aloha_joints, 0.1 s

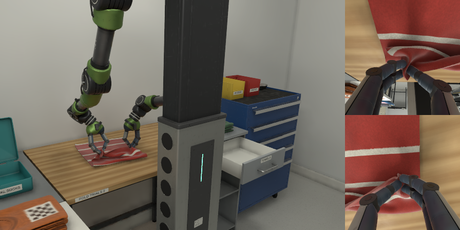R joints -12 -3 76 42 -62 94, 429 -84 846, 2 0 -100, -18 -98 0, 0, tips 0 -10 146, 12 3 147, -12 4 147. L joints -7 22 41 39 -94 89, 417 116 863, -49 8 -87, -17 -98 0, 0, tips 0 16 144, 12 -1 145, -12 -2 147. Torso joints 841. Base. Camera -925 799 1497, 73 -63 -28, -65 -76 3
[-0.117, 0.376, 0.718, 0.673, -1.635, 1.554, 0.00, 0.000, 0.016, 0.144, 0.012, -0.001, 0.145, -0.012, -0.002, 0.147, -0.203, -0.049, 1.323, 0.734, -1.081, 1.647, 0.00, 0.000, -0.010, 0.146, 0.012, 0.003, 0.147, -0.012, 0.004, 0.147, 0.841, 0.000, 0.000, 0.000]

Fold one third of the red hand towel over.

[-0.124, 0.494, 0.476, 0.671, -1.568, 1.513, 0.00, 0.000, -0.005, 0.134, 0.012, 0.013, 0.137, -0.012, 0.016, 0.137, -0.187, 0.001, 1.226, 0.753, -1.066, 1.609, 0.00, 0.000, 0.015, 0.132, 0.012, -0.015, 0.137, -0.012, -0.016, 0.137, 0.841, 0.000, 0.000, 0.000]
